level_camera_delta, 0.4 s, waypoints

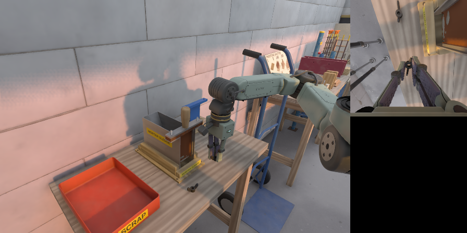R 147 447 578, 1 100 -1, -53 1 85, 15. Base. Camera 527, 0 45 89, 100 0 0

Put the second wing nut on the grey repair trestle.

R500555500500475501493 B500500500
